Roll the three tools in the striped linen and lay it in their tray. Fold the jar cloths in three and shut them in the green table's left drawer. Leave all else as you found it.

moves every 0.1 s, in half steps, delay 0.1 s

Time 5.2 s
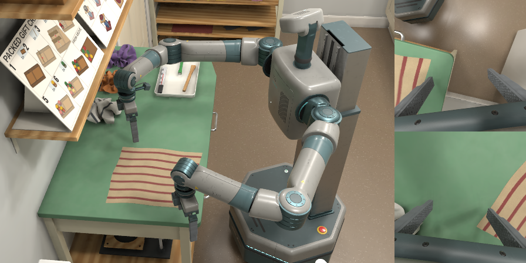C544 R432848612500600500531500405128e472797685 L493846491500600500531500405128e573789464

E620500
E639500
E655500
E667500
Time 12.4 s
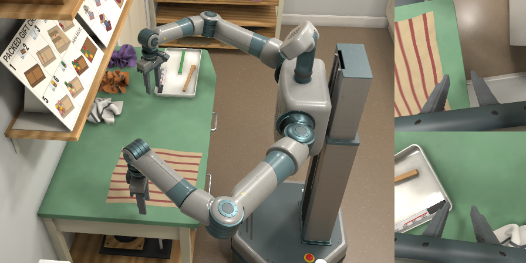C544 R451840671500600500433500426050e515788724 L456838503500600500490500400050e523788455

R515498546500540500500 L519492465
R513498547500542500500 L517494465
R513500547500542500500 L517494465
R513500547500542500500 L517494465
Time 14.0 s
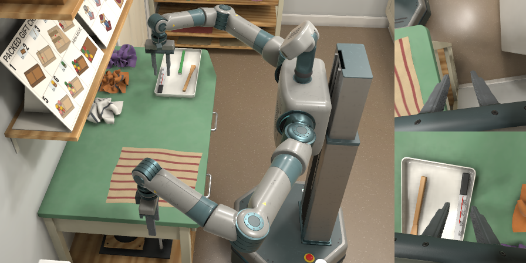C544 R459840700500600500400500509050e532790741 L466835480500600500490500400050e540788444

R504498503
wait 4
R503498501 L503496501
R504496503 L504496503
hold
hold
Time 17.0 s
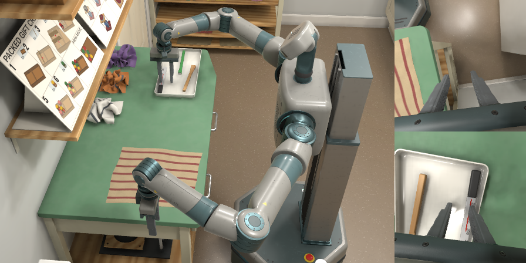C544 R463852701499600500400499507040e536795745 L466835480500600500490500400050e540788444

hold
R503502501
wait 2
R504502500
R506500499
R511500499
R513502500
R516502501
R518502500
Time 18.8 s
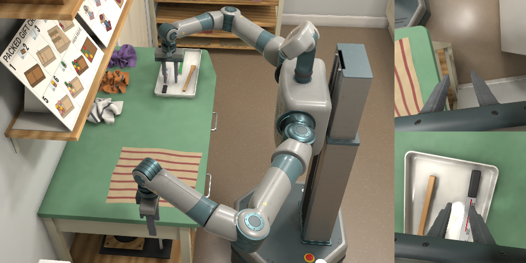C544 R468852701499600500400499507040e540796747 L466835480500600500490500400050e540788444

R503496501499500498497
R502492504
R494490505499498498500
R486492507
R479494508
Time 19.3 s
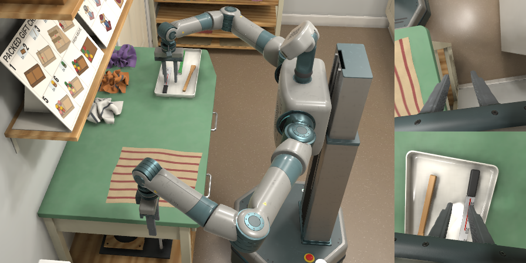C544 R468851701500600500400500507037e539795747 L466835480500600500490500400050e540788444

R479498508
R484506508
R489514505
R495518504
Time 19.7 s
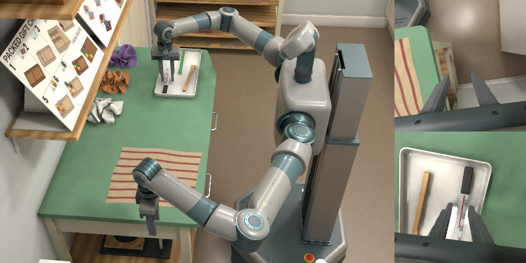C544 R464851702501600500400501506037e537795745 L466835480500600500490500400050e540788444

R499514503
R503508501
hold
hold
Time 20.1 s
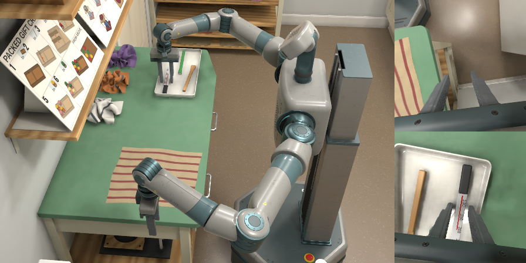C544 R464854703500600500400501506037e537796745 L466835480500600500490500400050e540788444

hold
R501498502500500500496
hold
R502498499500500500496
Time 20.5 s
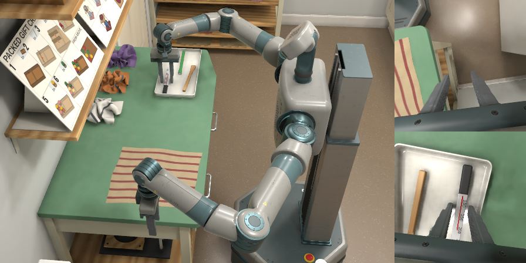C544 R464854703500600500400500506033e537796745 L466835480500600500490500400050e540788444

R502498499
R502498499500500500496
hold
R503498501500500500496
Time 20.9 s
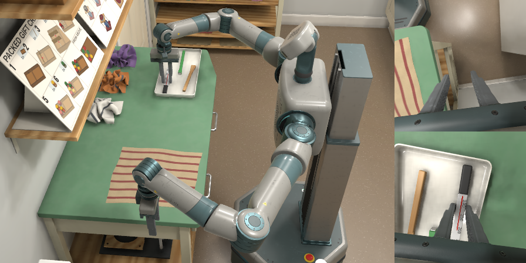C544 R464854703501600500400501506025e537796745 L466835480500600500490500400050e540788444

hold
R503500501500500500496
hold
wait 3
R502486499
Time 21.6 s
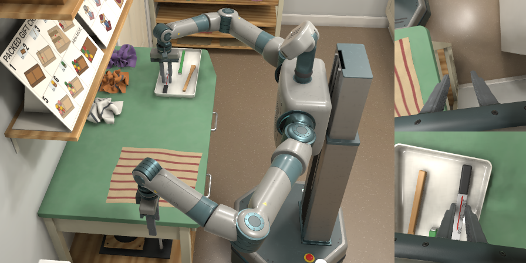C544 R464854703501600500400501506022e537796745 L466835480500600500490500400050e540788444

R503470496
R504448494
R508436483501500502500
R511434457
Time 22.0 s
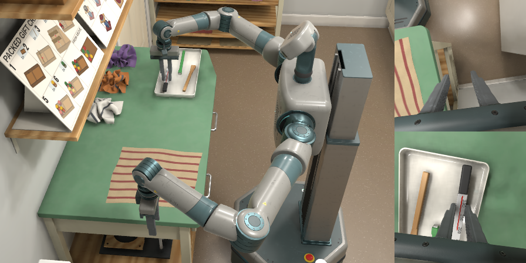C544 R464848702501600500400501506022e536795745 L466835480500600500490500400050e540788444

R512442428
R515462405500502500500
R514480394
R516492389e449488453
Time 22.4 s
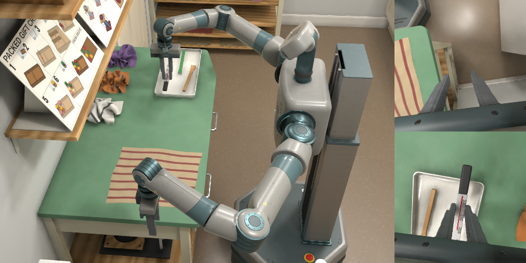C544 R466839689500600501400500507022e532790741 L466835480500600500490500400050e540788444

R515496387
R515498387
R515498387
R513498388
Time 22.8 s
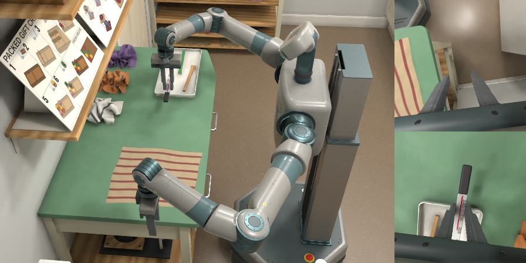C544 R468839668500600501400500507022e523789733 L466835480500600500490500400050e540789444

R515498387
R516498389
R516498389498502501500
R514498389
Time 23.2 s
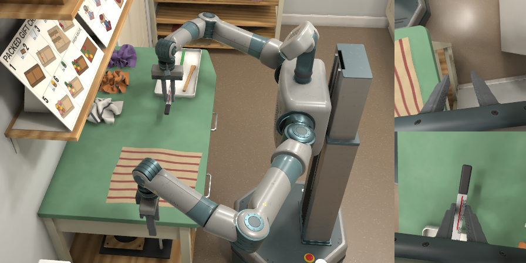C544 R470839647500600501400500507022e513788721 L466835480500600500490500400050e540789444

R514498389
R514498389
R516498389
R516498389e461492408
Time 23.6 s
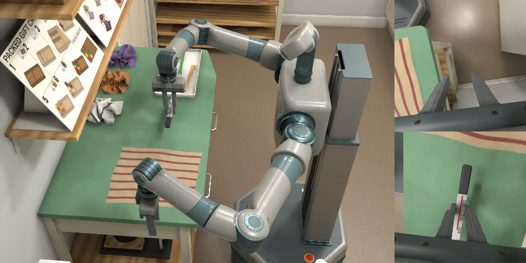C544 R472839627500600500400500508022e504787706 L466835480500600500490500400050e540789444

R516498389500502500500e465488402
R514498389
R513498388
R513498388498500501500
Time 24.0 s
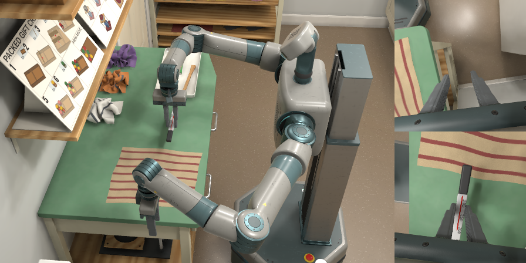C544 R475839606500600501400500509022e498785689 L466835480500600500490500400050e540789444

R516498389
R516498389
R514498389
R514502389
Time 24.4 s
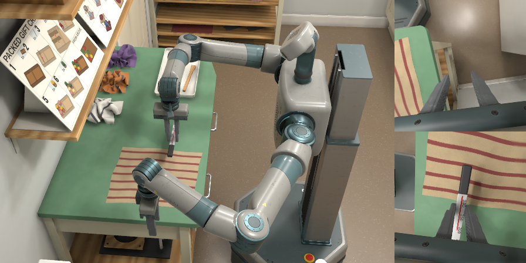C544 R477839585500600501400500509022e494784670 L466835480500600500490500400050e540789444

R512506390
R510512389498502501500
R507520393
R504526405
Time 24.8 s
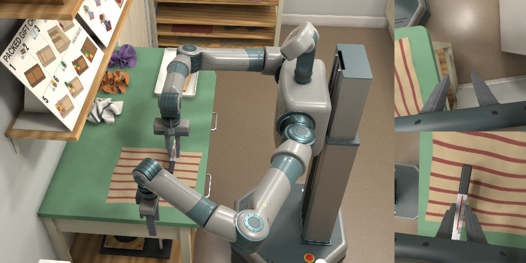C544 R478841565501600501400501510022e494784650 L466835480500600500490500400050e540789444

R503526421
R501522442
R501516460
R500508478
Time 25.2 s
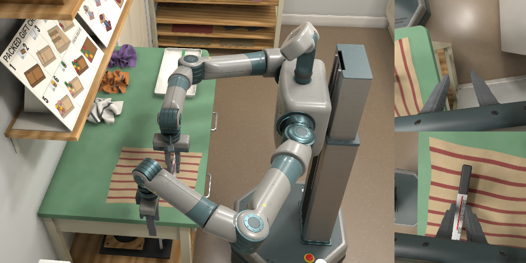C544 R478846551501600501401501510022e496786635 L466835480500600500490500400050e539789444

hold
hold
hold
hold
hold
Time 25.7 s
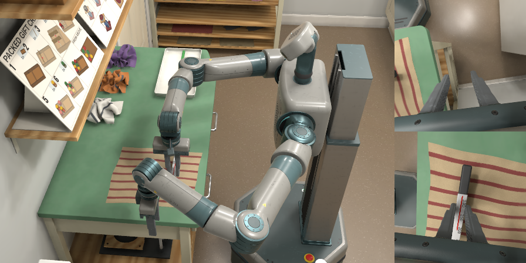C544 R478847549500600500401500510022e496787632 L466835480500600500490500400050e539789444

R502502504
R502508504
R500516504
R498520505498498501500
R496524506
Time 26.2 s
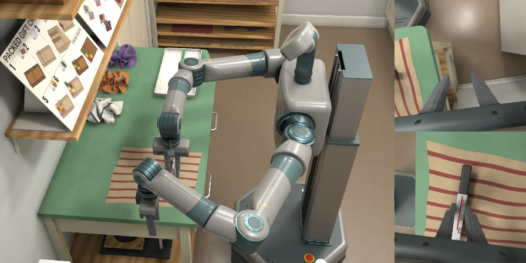C544 R478849549500600500401500510022e496788632 L466835480500600500490500400050e539789444

R499524507
R502520504
R501514502
R501508502
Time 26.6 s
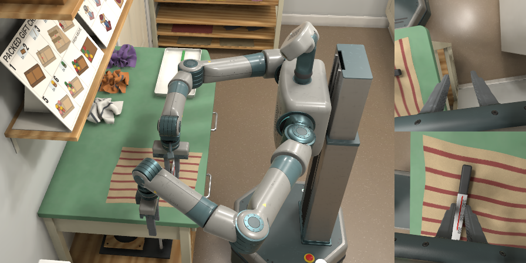C544 R477853550500600499400500509022e496790634 L466835480500600500490500400050e539789444

hold
hold
hold
R503498501500500500513
hold
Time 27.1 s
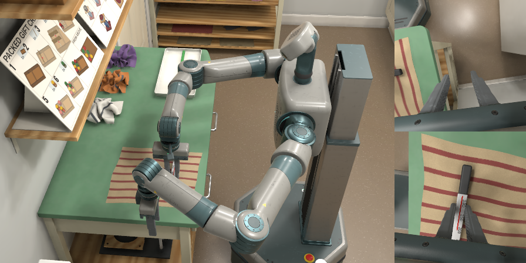C544 R477854550500600499400500509022e496791634 L466835480500600500490500400050e539789444

hold
hold
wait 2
R504484503
R502470504
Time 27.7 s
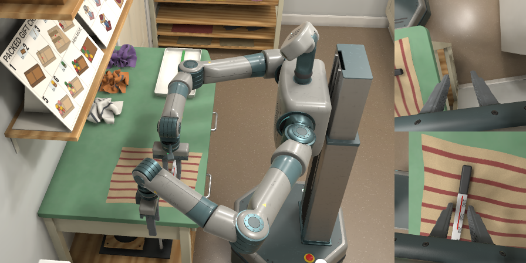C544 R477854550500600500400500509035e496791633 L466835480500600500490500400050e539789444

R503450505
R502438514
R506436541501502502500
R507446572
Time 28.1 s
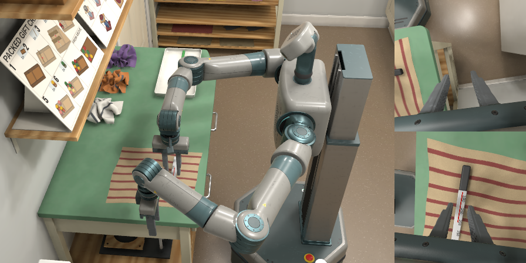C544 R477846551500600499400500509035e496787634 L466835480500600500490500400050e539789444

R509466598500502500500
R509484608499502498500
R510494610
R510496610502502499500
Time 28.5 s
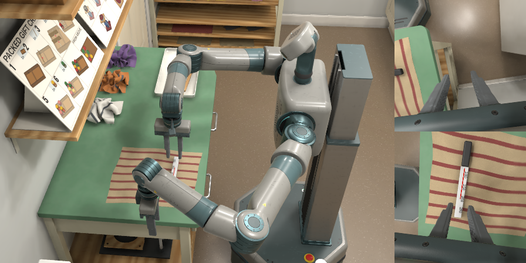C544 R479840568499600499401499511035e494783649 L466835480500600500490500401050e539789444

R511498612502504499500
R511498612 L503496501
R511498612
R511498612501502497500
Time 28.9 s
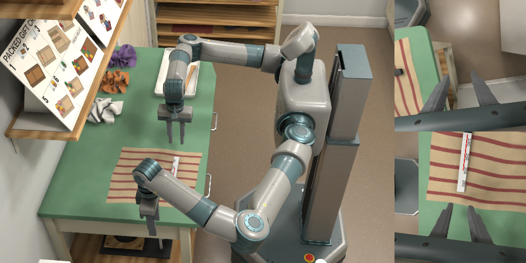C544 R480840588499600499401499512035e494784669 L466835480500600500490500400050e540789444

R511498612
R511498612502502499500
R510498610500502500500
R510498610500504500500
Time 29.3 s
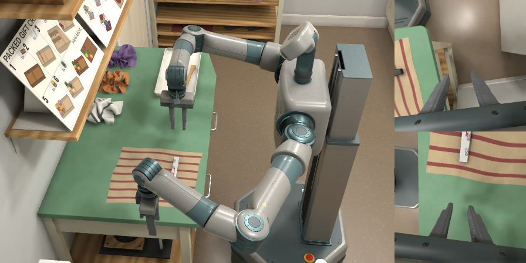C544 R482840608499600500401499513035e498785689 L466835480500600500490500400050e540789444

R511498612
R511498612
R510498610502502499500
R510498610
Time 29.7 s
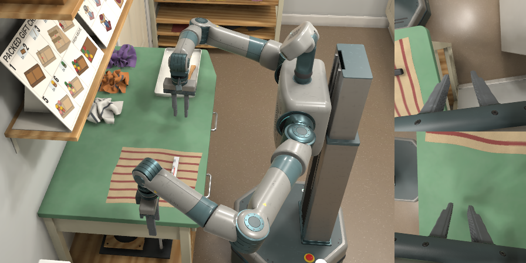C544 R483840628499600499401499515035e505786707 L466835480500600500490500400050e540789444

R510498610502504499500
R511498612
R511498612
R510498610500502500500
